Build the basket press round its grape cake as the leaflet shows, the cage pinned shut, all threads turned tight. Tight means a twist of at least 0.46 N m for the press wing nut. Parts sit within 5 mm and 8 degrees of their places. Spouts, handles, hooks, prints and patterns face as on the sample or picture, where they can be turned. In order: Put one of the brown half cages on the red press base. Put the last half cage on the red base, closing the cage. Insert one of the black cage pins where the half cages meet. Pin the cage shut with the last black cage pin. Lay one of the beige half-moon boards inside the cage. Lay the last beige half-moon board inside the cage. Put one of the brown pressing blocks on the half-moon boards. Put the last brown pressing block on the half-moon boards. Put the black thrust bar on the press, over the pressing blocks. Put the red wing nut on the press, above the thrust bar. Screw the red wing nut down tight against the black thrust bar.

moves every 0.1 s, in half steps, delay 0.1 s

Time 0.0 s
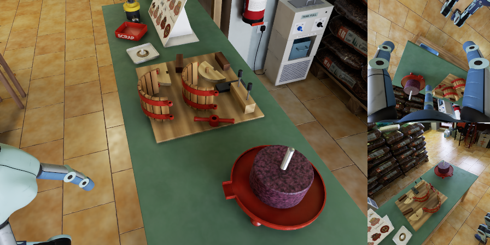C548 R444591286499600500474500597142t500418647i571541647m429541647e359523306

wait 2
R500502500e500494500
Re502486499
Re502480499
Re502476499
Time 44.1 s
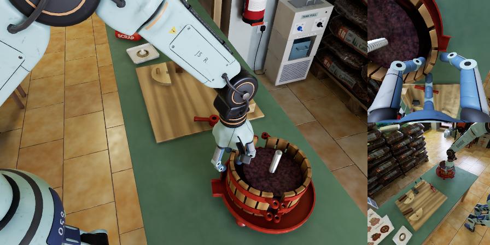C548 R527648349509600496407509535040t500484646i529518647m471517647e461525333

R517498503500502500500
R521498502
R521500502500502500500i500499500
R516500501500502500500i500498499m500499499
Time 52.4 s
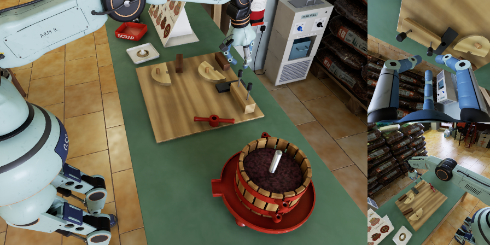C548 R549642450517599504475500597035t500475647i521512647m478513647e461564412

hold
R500512500
R500528500500498500500
R500540500
R502544499
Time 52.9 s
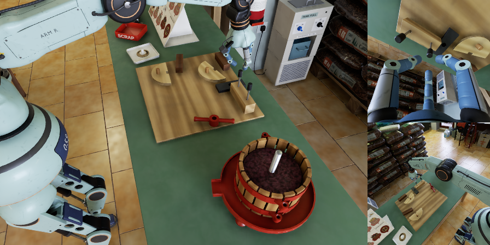C548 R549645450516599504474500597035t500475647i521512647m478513647e461565412

R502540499
R500534500
R500516500
R500506500
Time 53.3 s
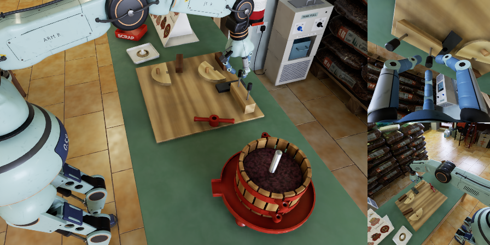C548 R549653449516599504474500597035t500475647i521512647m478513647e462570412

hold
hold
Rt500505500i495497500m505497500
hold
Rt500505500i495497500m506497500
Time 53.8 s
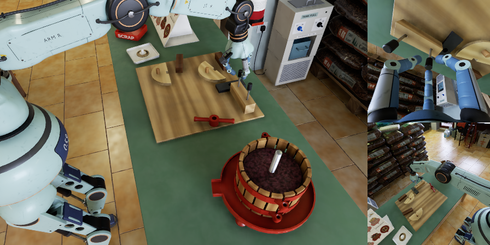C548 R549654450517599505474500597033t500475647i521512647m478512647e462570412

Rt500505500i495497500m506497499
Rt500505500i495497500m506497499
Rt500505500i495497500m505497500
Rt500505500i495497500m504497500
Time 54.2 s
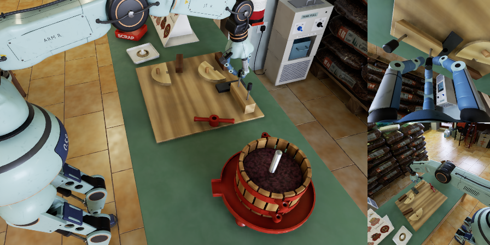C548 R549654450517599505474500597018t500482647i515508647m486508647e462570412

Rt500505500i495497500m504497500
Rt500502499i496498498m504498498
Rt500505497i491495495m509496495
Rt500509494i487492491m513493491
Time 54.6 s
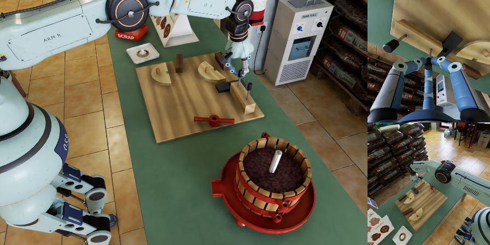C548 R549654449517599505474500597013t500485647i512507648m487507648e462570412

R500500500t500510495m513493492
Rm512494493
Ri488493493
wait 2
R500484500
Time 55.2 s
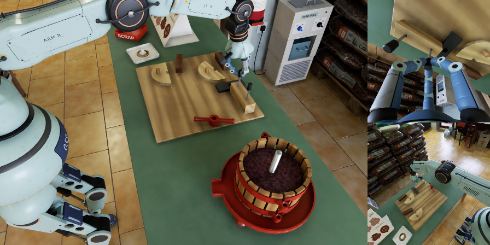C548 R549654449516599504474500597011t500486646i511506647m489506646e462570412

R500468500
R500450500
R500436500
R500420500
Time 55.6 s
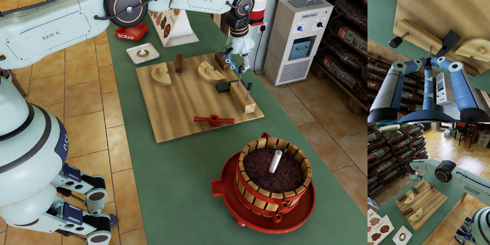C548 R549648449517599505474500597011t500486646i511506647m489506646e461567412

R499408496
R501404474500506500500
R501412447500514500500
R503432416501522502500
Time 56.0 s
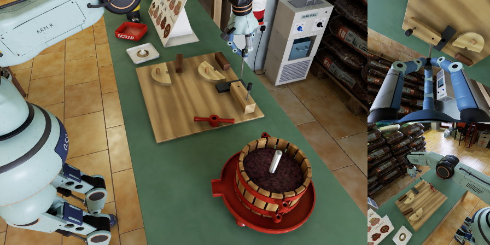C548 R549629447517598504475500597011t500486646i511506647m489506646e459557410

R504452398500528503500
R504468388500532503500
R503474386498532501500
R503480386498532501500
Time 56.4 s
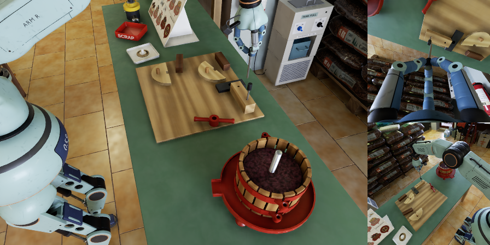C548 R550617427517599501495499600011t500486646i511506647m489506646e457543400

R505482385498532501500
R505484382498530501500
R505482382498530501500
R503484386498532501500
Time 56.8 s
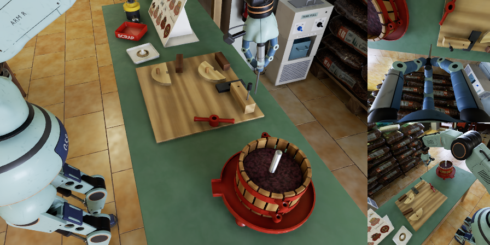C548 R551613401516599497519500598011t500486646i511506647m489506646e456536389

R504488388497532500500
R504494390497530500500
R504500400499526498500
R503510433499518498500
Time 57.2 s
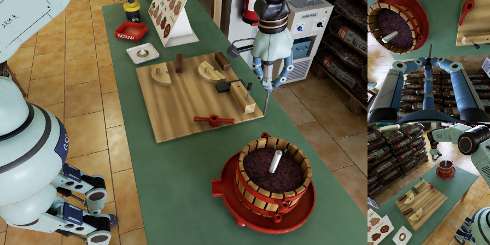C548 R551610376515599492541501591011t500486646i511506647m489506646e456534379

R501516467499510498500
R501512487
R500504497498502501500
R500500500
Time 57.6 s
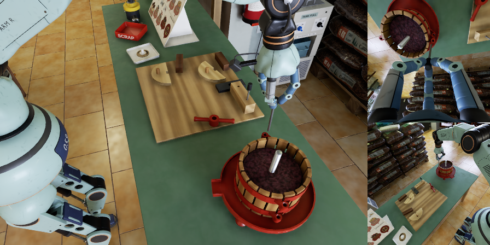C548 R551612366515598491549501587011t500486646i511506647m489506646e457534375

hold
hold
R500502503
R500506503501500502500
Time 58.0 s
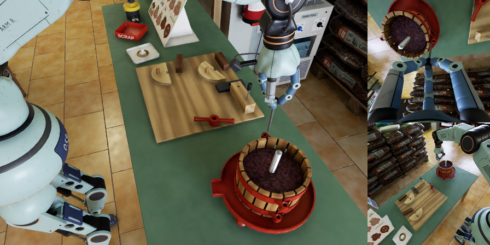C548 R551613366514599490550501587011t500486646i511506647m489506646e457535375

R500510503501498504500
R501512502501498504500
R501512502501500504500
R501512502
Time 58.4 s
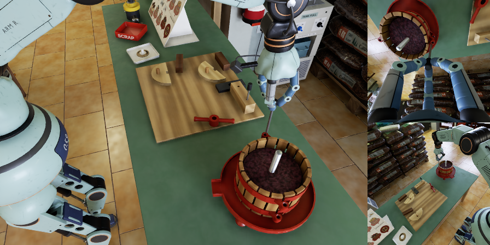C548 R551615367512599491549502587011t500486646i511506647m489506646e458537375

R501510502500500503500i489492493m511494494
R501510502
R498512501
R498512501
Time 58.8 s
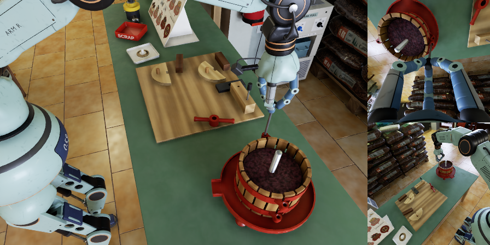C548 R552617367510599491549503587011t500486646i511506647m489506646e460540375

R500512500
R502512499
R500512500
R500510500
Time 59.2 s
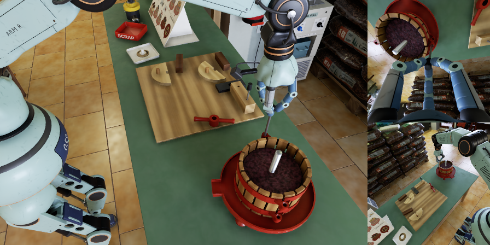C548 R552620367510599491549503587011t500486646i511506647m489506646e460540375

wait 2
R500500500
hold
R500502500
R500514500
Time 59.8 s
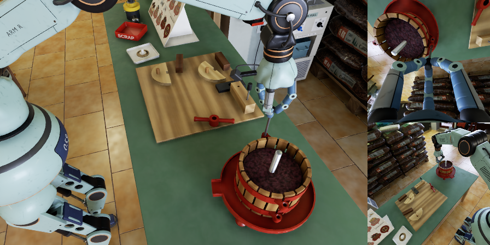C548 R551621367510599491549503587011t500486646i511506647m489506646e460541375

R500528500
R500540500
R500548500
R500552500
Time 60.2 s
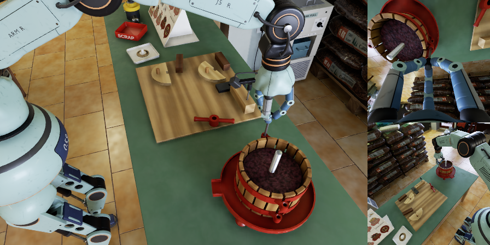C548 R551629367510599491549503587011t500486646i511506647m489506646e462543375

R500548500
R500544500
R500538500
R496524501
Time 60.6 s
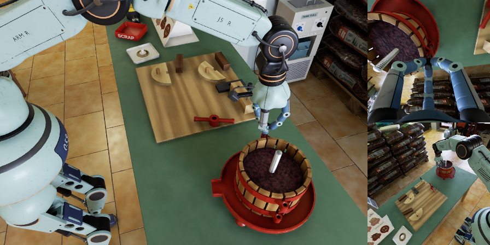C548 R552638367510599491549503587011t500486646i511506647m489506646e463547375

R493514500
R494508499
R494506499
hold
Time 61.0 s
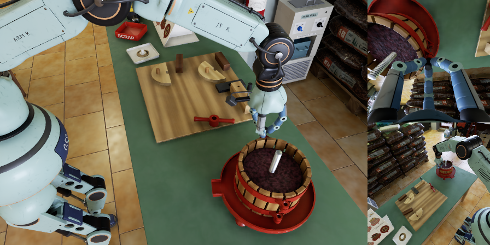C548 R551641367510599491549503587011t500486646i511506647m489506646e463547375

hold
R499500498
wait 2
R501500502
R503500500
R506500501
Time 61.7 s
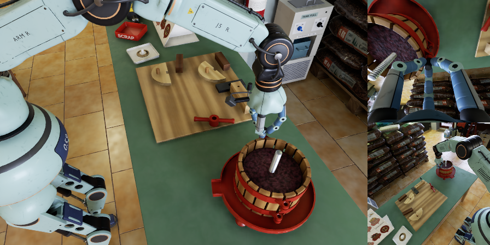C548 R550641367510599491549503587011t500486646i511506647m489506646e463547375

R506500501
R504500502
hold
hold
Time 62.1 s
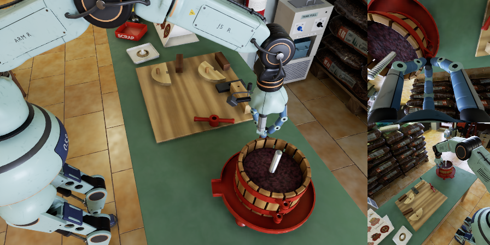C548 R551641367510599491549503587011t500486646i512506647m489506646e464548375

R503500500
hold
R504500502
R506500501
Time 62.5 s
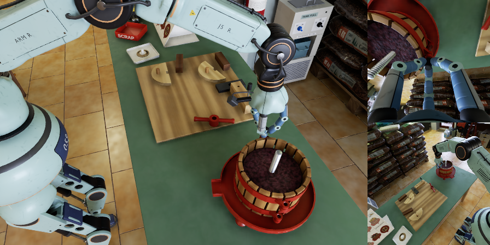C548 R552641368510599491549503587011t500486646i512506647m489506646e464549375

hold
hold
R500500500
hold
Rt500507496i491494495m508495496
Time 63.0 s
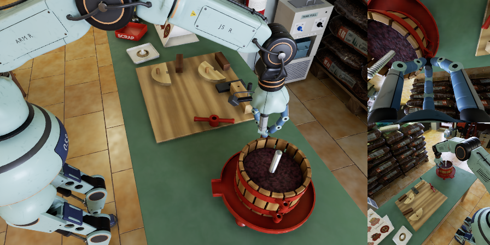C548 R552641368510599491549503587011t500486646i512506647m489506646e464549375

Rt500503499i497498499m503498499
Rt500499500i501501500m499501500
Rt500497500i503502500m497502500
Rt500495500i504502500m496502500
hold
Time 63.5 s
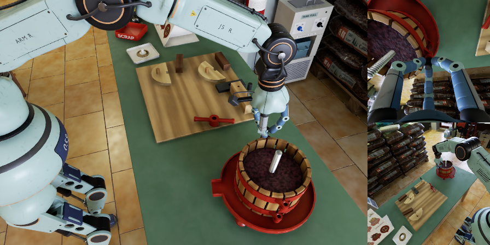C548 R552641368510599491549503587015t500484647i513507647m487507647e464549375

Rt500498500i503502500m497502500
hold
R500498500
R500484500
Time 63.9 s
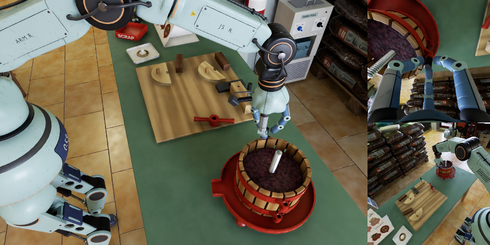C548 R552641368510599491549503587023t500480646i517509647m484510647e464549375

R501466502
R500444507500494500500
R499432518500484500500
R499454543498464501500
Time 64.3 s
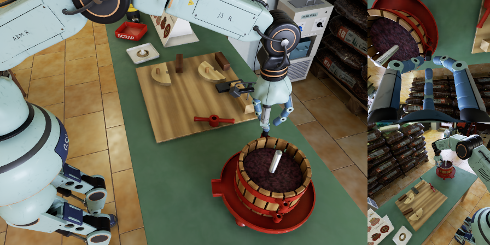C548 R552632369510599491546503589023t500480646i517510647m483510647e463546375

R501486566498444501500
R503508578498436501500
R503514578497436502500
R501518579496436501500
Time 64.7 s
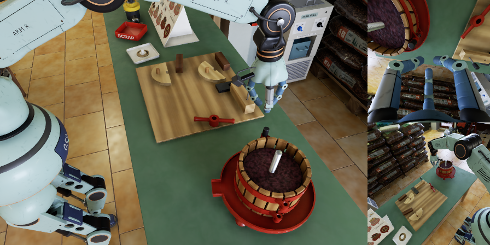C548 R553629383512599495507505600023t500480646i517510647m483510647e461543380

R503518578497436500500
R503520578496434498500
R501520576496436498500
R500520577496436498500
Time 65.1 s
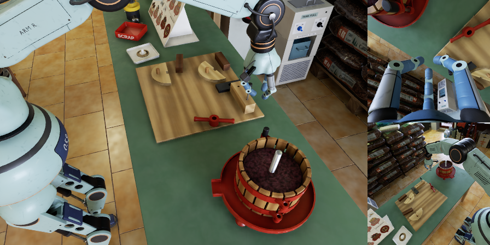C548 R553633400514599498459508591023t500480646i517510647m483510647e462546388

R501522576495436496500
R503522578495436496500
R503520578495436496500
R502520573496440495500
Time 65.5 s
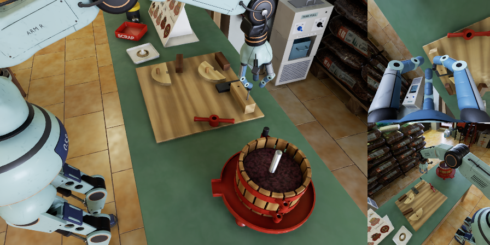C548 R554638417516599501422512561023t500480646i517510647m483510647e462551395

R501518566495446494500
R500514547496460495500
R501508529498474497500
R501504514
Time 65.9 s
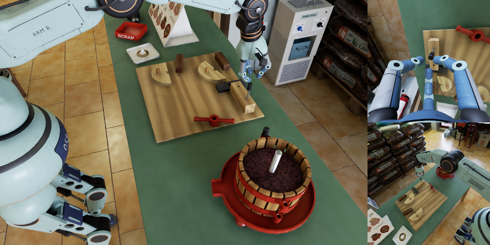C548 R554641429518598504406516530023t500480646i517510647m483510647e463556401

hold
R500500500500500500500
R500500497
hold
hold
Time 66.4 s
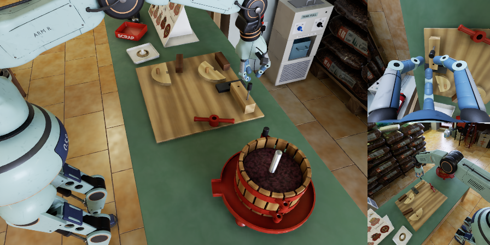C548 R554642430518598505405517526023t500480646i517510647m483510647e463557402

hold
R500512500t500495500i504503500m495503500
R500526500
R499540498
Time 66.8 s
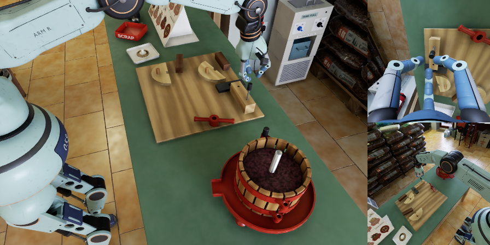C548 R554643430519598505405517527025t500479646i518510647m482510647e463558402

R500546497t500498500m498501500
R502542499
R500532500
R498518501
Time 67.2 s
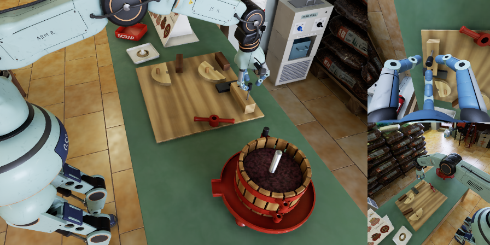C548 R554651430518598505405516527034t500475646i521512647m478513647e464562402

hold
R500500500
hold
Rt500505500i495497500m504498500
hold
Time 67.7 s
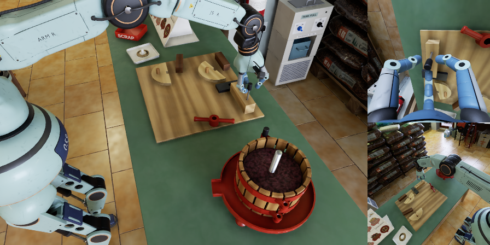C548 R554654430518598505405517527034t500475646i521512647m478513647e464563402

Rt500505500i495497499m504497500
Rt500505500i495497499m504497500
Rt500505500i495497500m504497500
Rt500505500m504498500
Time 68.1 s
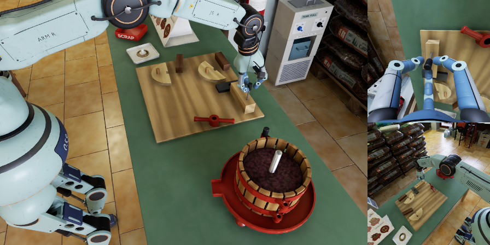C548 R554654430518598505405517527021t500482646i515509646m483509647e464563402

Rt500505500i496497500m505498500
Rt500505500i495497500m505498500
Rt500501500i498499499m501499499
Rt500503498i494497497m505496497
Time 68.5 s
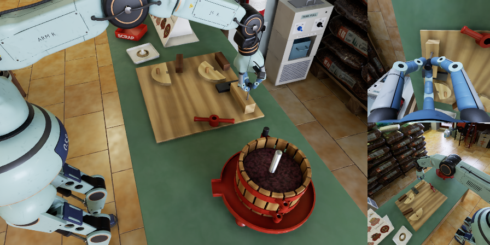C548 R554654430519598505405517527013t500486647i512507648m486508648e464563402

Rt500507496i489494493m510494494
Rt500510495i487493492m513493493
Ri488493493
hold
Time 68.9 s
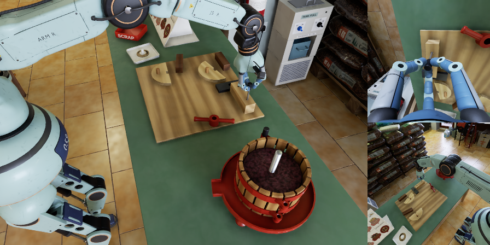C548 R554654430518598505405517527011t500487646i511506646m487507646e464563402

hold
R500484500
R500466500
R500446500
R500432500
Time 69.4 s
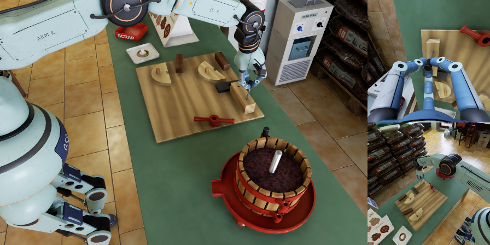C548 R554650430519598505405517527011t500487646i511506646m487507646e464561402

R500412500
R499398498
R499386488501502502500
R500388473501504502500
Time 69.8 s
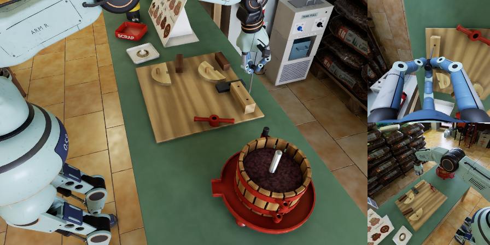C548 R554632430519598505405517527011t500487646i511506646m487507646e461552401

R500404440501510502500
R499426411500518503500
R498446390500522503500
R498462382500522503500
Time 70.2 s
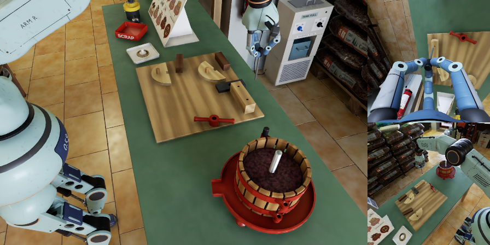C548 R554611418518598504407516534011t500487646i511506646m487507646e458542395

R498472380498524501500
R498478380498524501500
R499480377498524501500
R499480377498524501500
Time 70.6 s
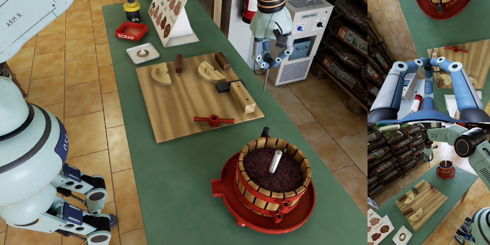C548 R553604392517598501415515550011t500487646i511506646m487507646e456535383

R500480378498524501500
R500480378498524501500
R499482377498524501500
R498484380500524500500
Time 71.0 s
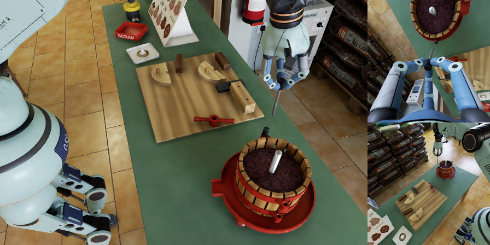C548 R553600365516599497425514565011t500487646i511506646m487507646e456533372

R497486378499524498500
R499490377497524500500
R499502377497524500500
R499522384499524498500
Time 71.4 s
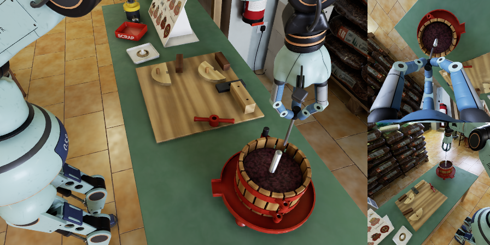C548 R552597338516599494438515577011t500487646i511506646m487507646e457537360

R499550404499520498500
R499570431498514501500
R501566464498508501500
R501546487
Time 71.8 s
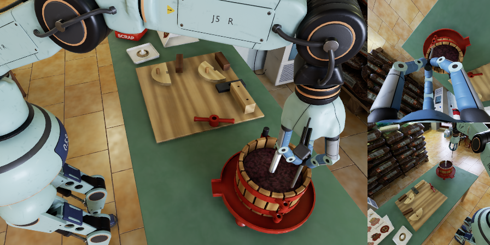C548 R552606317515598491450515585011t500487646i511506646m487507646e460547350

R500522500499500498500
hold
hold
hold
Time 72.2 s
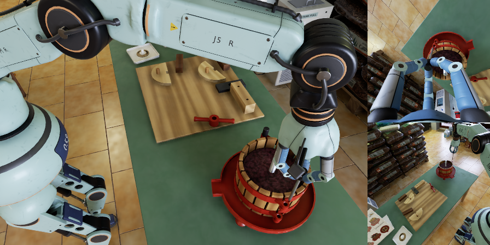C548 R552613316515598491451516586011t500487646i511506646m487507646e460547349

hold
R500502500
R500506500503500500500i489494494
R500510500
R500512500504500502500
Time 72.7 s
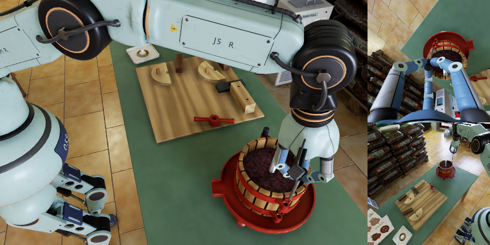C548 R552613316515599491451515586011t500487646i511506646m487507646e460548349

R500512500
R500512500
R500510500503498500500
R500510500
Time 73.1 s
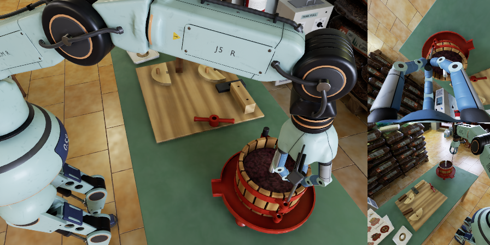C548 R552616316514599493451513586011t500487646i511506646m487507646e461550349

R502512499500500500500
R500512500
R498512501
R500512500
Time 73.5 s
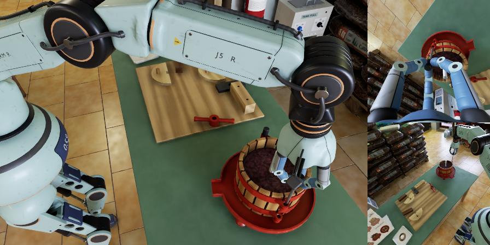C548 R552618316514599494450512586011t500487646i511506646m487507646e461551348

R502510499
R500510500
R500512500
hold
